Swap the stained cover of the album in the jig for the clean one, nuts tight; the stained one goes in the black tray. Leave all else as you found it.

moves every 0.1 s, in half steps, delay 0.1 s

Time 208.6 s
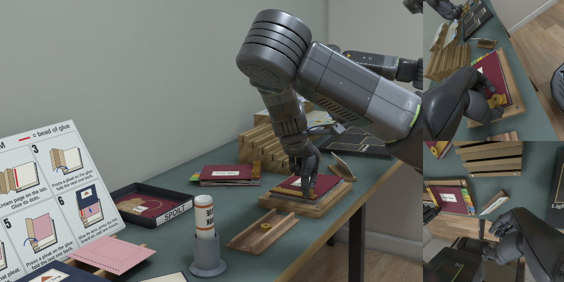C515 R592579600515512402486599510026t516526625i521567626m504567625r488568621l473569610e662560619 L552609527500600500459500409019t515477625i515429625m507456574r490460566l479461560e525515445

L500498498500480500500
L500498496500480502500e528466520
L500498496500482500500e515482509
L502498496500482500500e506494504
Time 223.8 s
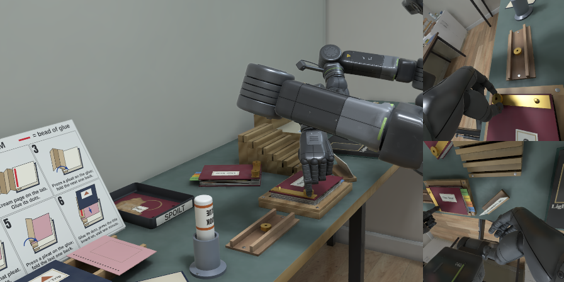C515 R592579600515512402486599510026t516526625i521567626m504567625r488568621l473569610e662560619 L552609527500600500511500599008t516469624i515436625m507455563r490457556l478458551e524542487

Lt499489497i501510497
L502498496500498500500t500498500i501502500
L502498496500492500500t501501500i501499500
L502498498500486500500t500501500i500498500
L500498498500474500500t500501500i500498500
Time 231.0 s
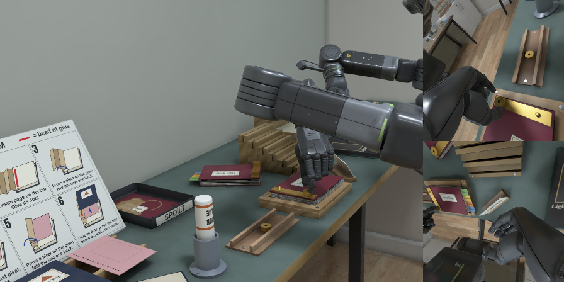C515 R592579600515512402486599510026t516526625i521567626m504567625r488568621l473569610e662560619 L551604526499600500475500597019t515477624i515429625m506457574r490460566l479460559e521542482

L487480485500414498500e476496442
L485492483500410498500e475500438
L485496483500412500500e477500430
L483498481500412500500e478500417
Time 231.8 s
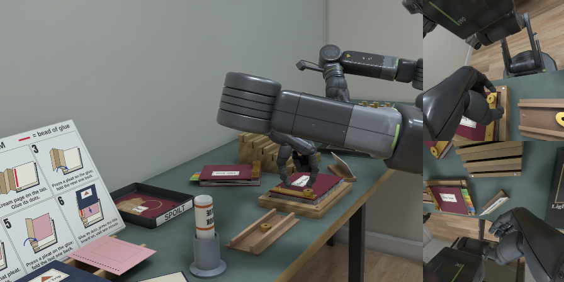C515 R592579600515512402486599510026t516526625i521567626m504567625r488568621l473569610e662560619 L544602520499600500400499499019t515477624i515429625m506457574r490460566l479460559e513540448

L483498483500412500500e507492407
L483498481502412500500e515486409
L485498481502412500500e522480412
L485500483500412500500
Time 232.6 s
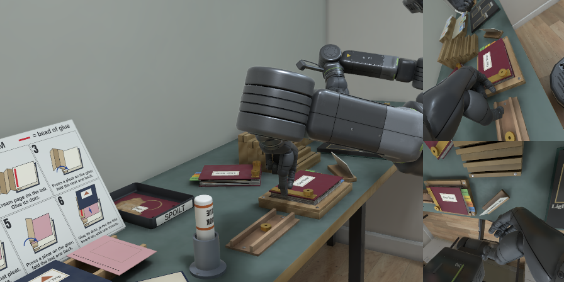C515 R592579600515512402486599510026t516526625i521567626m504567625r488568621l473569610e662560619 L537602514499600500467500406019t515477624i515429625m506457574r490460566l479460559e520535418

L489500487500434498500e517480485
L489500489500436500500e503506486
L489502487500432500500e491530489
L487500487500424500500e484534503
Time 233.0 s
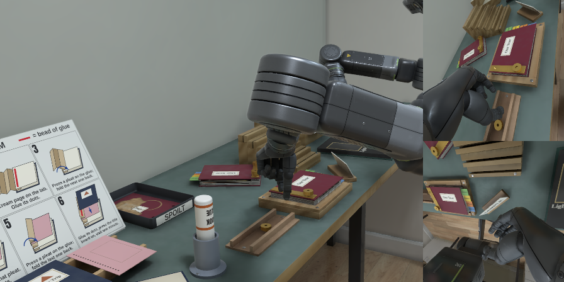C515 R592579600515512402486599510026t516526625i521567626m504567625r488568621l473569610e662560619 L534603511500600500522500403019t515477624i515429625m506457574r490460566l479460559e523533413

L483500485500416500500
L483500485500412502500
L485500487500412502500
L485502487500412500500e488466579
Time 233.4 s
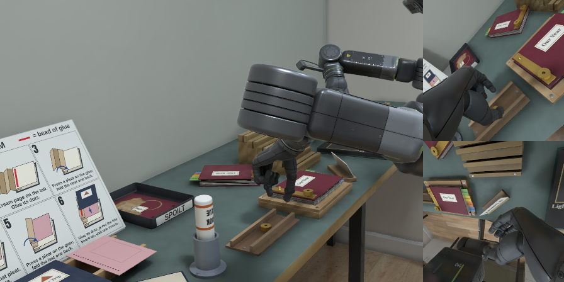C515 R592579600515512402486599510026t516526625i521567626m504567625r488568621l473569610e662560619 L530604508500600500577500436019t515477624i515429625m506457574r490460566l479460559e520533421

L485502485500412500500e492464587
L485502483500410500500e494472587
L485504483500410500500e496480583
L485508483498410500500e498488580
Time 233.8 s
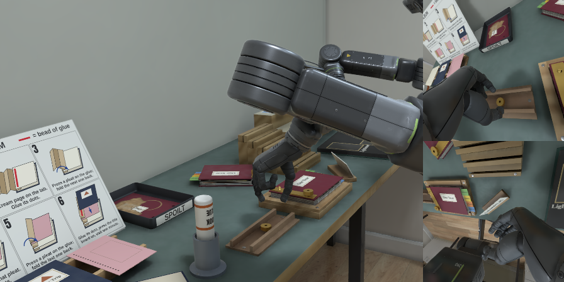C515 R592579600515512402486599510026t516526625i521567626m504567625r488568621l473569610e662560619 L527604505500600501599500488019t515477624i515429625m506457574r490460566l479460559e518528434

L485512485498412498500e497500570
L487524487498416498500e499504566
L489532489500422500500e498508558
L493532490500440500500e497514542
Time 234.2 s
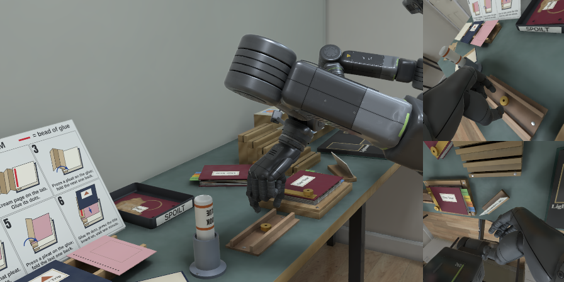C515 R592579600515512402486599510026t516526625i521567626m504567625r488568621l473569610e662560619 L524610503500600500583500556019t515477624i515429625m506457574r490460566l479460559e518527452

L495522492500462500500
L498510494500482500500
hold
hold
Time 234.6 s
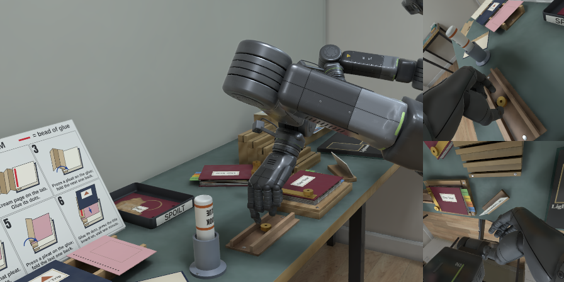C515 R592579600515512402486599510026t516526625i521567626m504567625r488568621l473569610e662560619 L523613502500600500571500570019t515477624i515429625m506457574r490460566l479460559e517529455

hold
hold
L502500498
L502500498
L500500498
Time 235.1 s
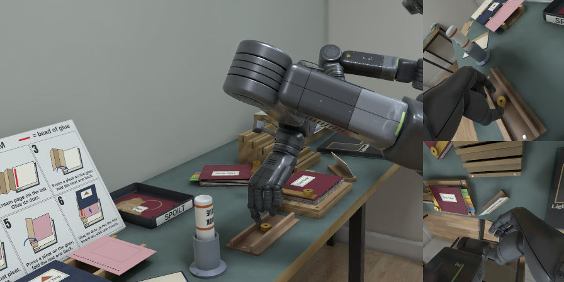C515 R592579600515512402486599510026t516526625i521567626m504567625r488568621l473569610e662561619 L523613502500600500572500570019t515477624i515429625m506457574r490460566l479460559e517529455

hold
hold
L502512498
L502524498
L502526496
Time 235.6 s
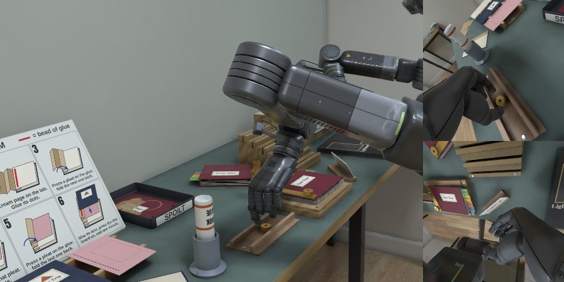C515 R592579600515512402486599510026t516526625i521567626m504567625r488568621l473569610e662561619 L523616502500600500572500570019t515477624i515429625m506457574r490460566l479460559e517531456

L500520496
hold
L500502498
hold
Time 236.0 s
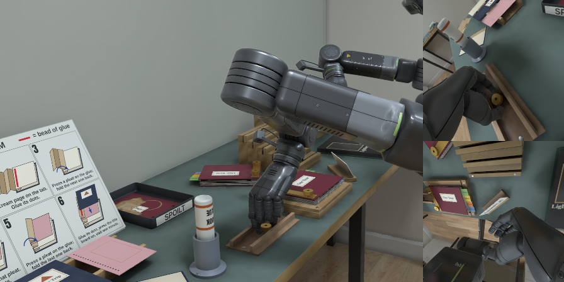C515 R592579600515512402486599510026t516526625i521567626m504567625r488568621l473569610e662560619 L523619502500600500572500570019t515477624i515429625m506457574r490460566l479460559e516533457

Lt500496500i500505500
Lt499490500i500510500
Lt500497500i501504500r500500499
Lt500492498i501509497m500500498r500500497l500500498
Lt501487497i502514496m500500497
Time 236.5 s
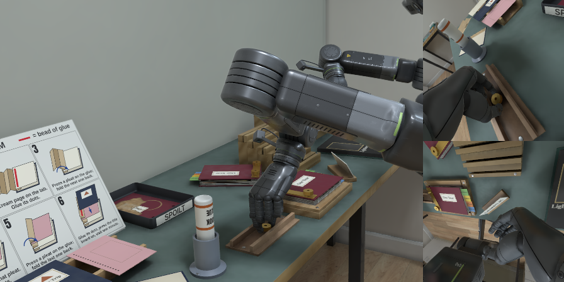C515 R592579600515512402486599510026t516526625i521567626m504567625r488568621l473569610e662561619 L523619502500600500572500570010t515471624i516436625m506457573r490460565l479460559e516533457

Lt501487497m500500497r500500497l500500497
Li501511497m500500497r500500497
Lt501487496i501512496m500500497r500500497l501499498
Li502512496m500500497r500500497l501499498
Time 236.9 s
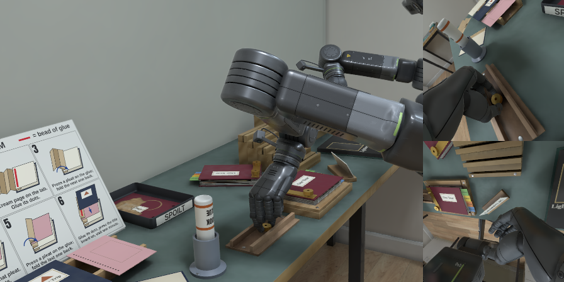C515 R592579600515512402486599510026t516526625i521567626m504567625r488568621l473569610e662561619 L523619502500600500572500570008t515470624i515437625m506457569r490460561l479460555e516533457

Lm500500497r500500497l500499498
hold
L500492498m500500497r500499497l500500498
L500484498
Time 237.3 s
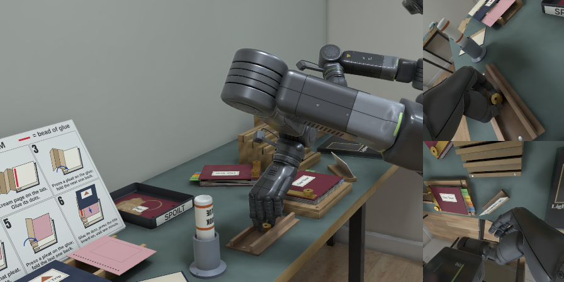C515 R592579600515512402486599510026t516526625i521567626m504567625r488568621l473569610e662561619 L523618502500600500572500570008t515470624i516436625m507457566r490460558l479459553e516533457

L502468498m500499498l500499498
L502448498m500499498r499499499
L505438512500502500500
L513438537500504500500
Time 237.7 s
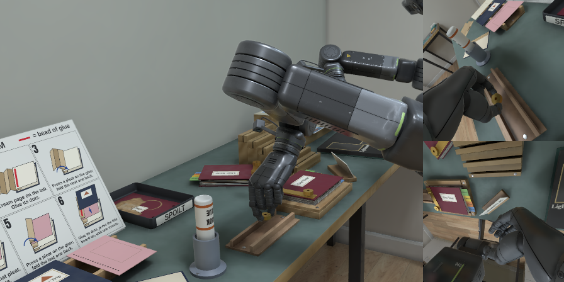C515 R592579600515512402486599510026t516526625i521567626m504567625r488568621l473569610e662560619 L523609503500600500572500569009t515470624i516436625m507456563r490458556l478458551e518528455

L523454563500508500500m500499500r500498499e522474555
L528478580500510500500e524484576
L531494588500510500500
L531500588500512500500e532494586
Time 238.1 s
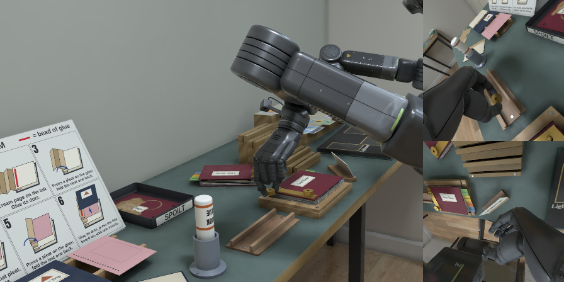C515 R592579600515512402486599510026t516526625i521567626m504567625r488568621l473569610e662560619 L529603520500600500576500565009t515470624i516436625m507455563r490457556l478458551e523524470

L530500584500512500500e542488583
L528498580502510500500e540496573
L523506563502508500500e526510556
L512516533e510516533
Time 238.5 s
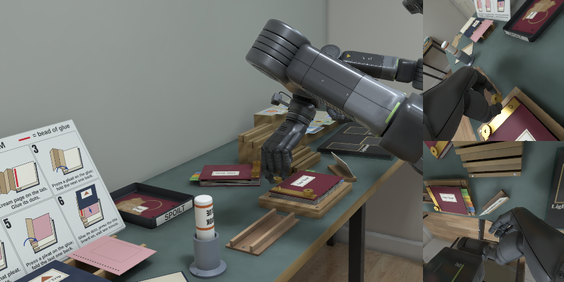C515 R592579600515512402486599510026t516526625i521567626m504567625r488568621l473569610e662560619 L535604537500600500581500559009t515470624i516436625m507455563r490457555l478458551e531524485

L503516512e501512514
L500506500e500506506
Le500502502
hold
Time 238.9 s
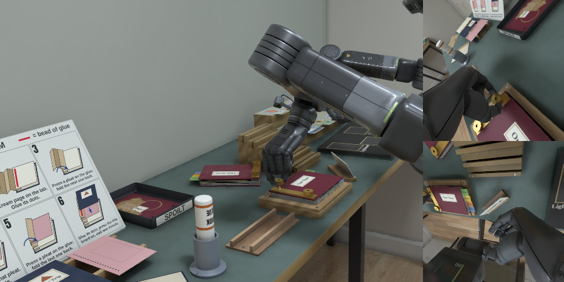C515 R592579600515512402486599510026t516526625i521567626m504567625r488568621l473569610e662560619 L536606539500600500581500558009t515470624i516436625m507455563r490457555l478458551e531525487

hold
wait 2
L500500496
L500502496
L502502496
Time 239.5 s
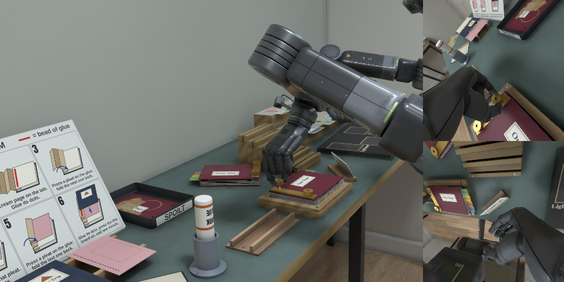C515 R592579600515512402486599510026t516526625i521567626m504567625r488568621l473569610e662560619 L535606539500600500581500558009t515470624i516436625m507455563r490457555l478458551e531526487

L502502496
hold
L500502498
L500502498
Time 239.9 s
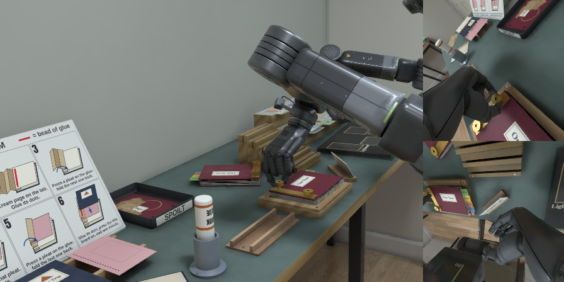C515 R592579600515512402486599510026t516526625i521567626m504567625r488568621l473569610e662560619 L536607538500600500581500558009t515470624i516436625m507455563r490457555l478458551e531526487

L500502498
L500502498
hold
L500496496
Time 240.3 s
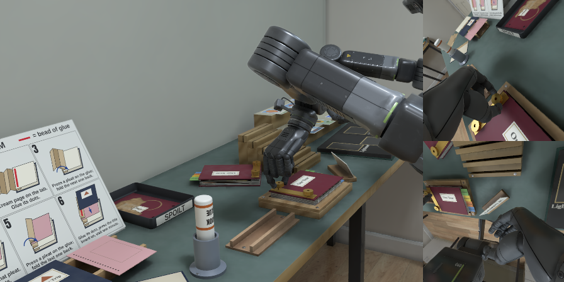C515 R592579600515512402486599510026t516526625i521567626m504567625r488568621l473569610e662560619 L536608539500600500581500558009t515470624i516437625m507455563r490457555l478458551e531527488

hold
hold
hold
hold
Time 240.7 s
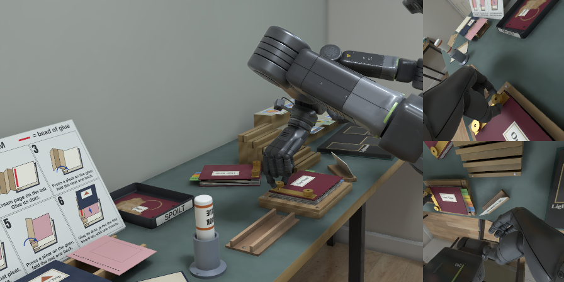C515 R592579600515512402486599510026t516526625i521567626m504567625r488568621l473569610e662560619 L536608538500600500581500558009t515470624i516437625m507455563r490457555l478458551e531526488

hold
L500494498
L500490498
hold
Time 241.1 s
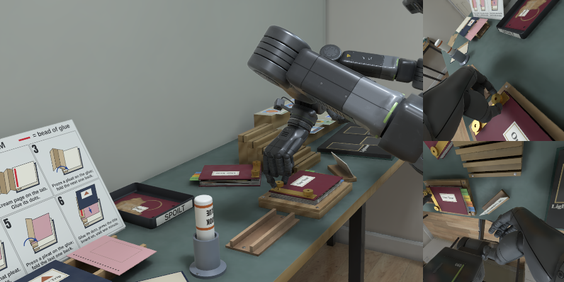C515 R592579600515512402486599510026t516526625i521567626m504567625r488568621l473569610e662560619 L535607538500600500581500558009t515470624i516437625m507455563r490457555l478458551e531526487

L502496498
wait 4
L500500496
L500502498
L502504498
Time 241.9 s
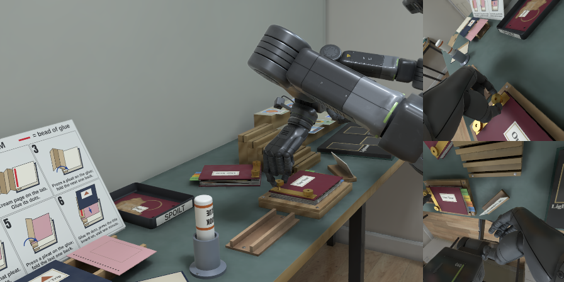C515 R592579600515512402486599510026t516526625i521567626m504567625r488568621l473569610e662560619 L536607538500600500581500558009t515470624i516437625m507455563r490457555l478458551e531526487

L502502498
L500502496
L500502496
L500502498
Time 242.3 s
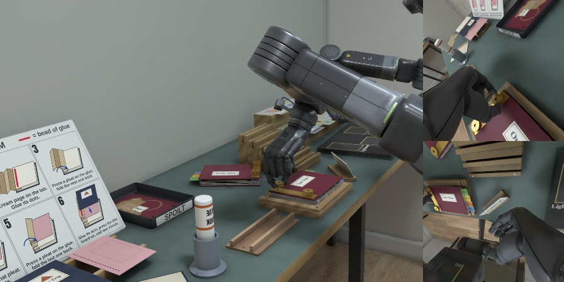C515 R592579600515512402486599510026t516526625i521567626m504567625r488568621l473569610e662560619 L536608538500600500581500558009t515470624i516437625m507455563r490457555l478458551e531527488

L500502498
L502502498
L502502498
hold
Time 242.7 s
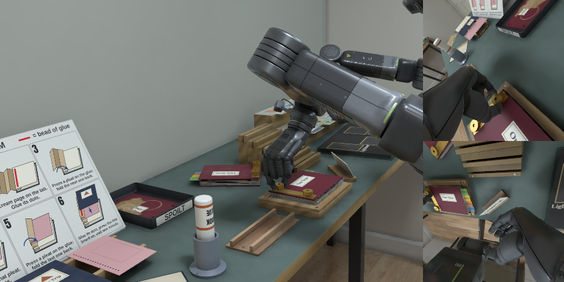C515 R592579600515512402486599510026t516526625i521567626m504567625r488568621l473569610e662560619 L536609539500600500581500558009t515470624i516436625m507455563r490457555l478458551e531527488

L500498498
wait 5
L502498496500504500500
L502498496500506500500t502480493i503520493r500500501
L500498498500512498500t503472488i505527488
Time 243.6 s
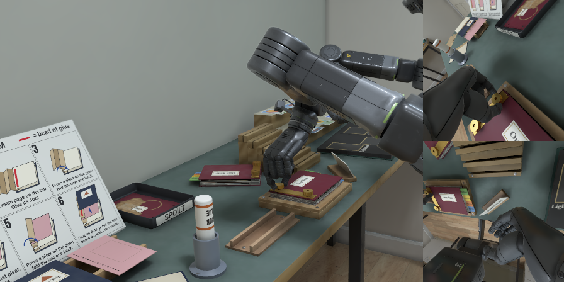C515 R592579600515512402486599510026t516526625i521567626m504567625r488568621l473569610e662560619 L536609538500600500583500556009t515469624i516436625m507455563r490457556l478458551e531527488

L500498498500522500500t503471488i505528488
L500498496500542500500
L500498496500564500500t502473489r500500499
L500498496502586500500t502474490i505526490e470500444
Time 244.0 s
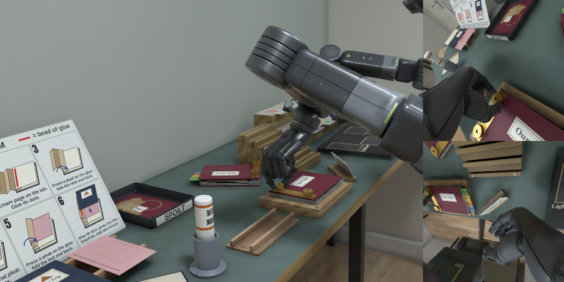C515 R592579600515512402486599510026t516526625i521567626m504567625r488568621l473569610e662560619 L536609539500600499596500528008t515469623i515437625m507455563r490457556l478458551e529525483

L500498498502598500500t502476491i504524491
L500500498500602500500t502478492i504522492
L500500498500604500500t501481493i503519493
L500498498500604500500t501483494i503517494
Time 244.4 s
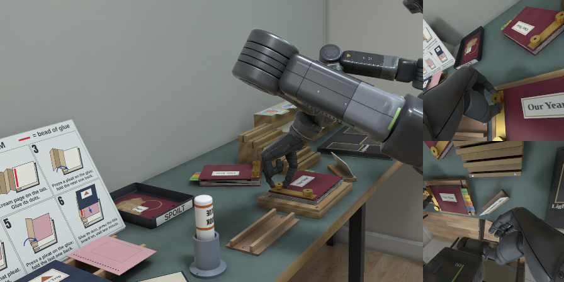C515 R592579600515512402486599510026t516526625i521567626m504567625r488568621l473569610e662560619 L536609539500600500589500454008t515469623i515437625m507455563r490457556l478458551e520527465

L500500498502604500500t501484495i503516495e475518402
L500500498502594500500
L500498498500586500500t501482494i503518494
L500500498500576498500t502481494i503519493
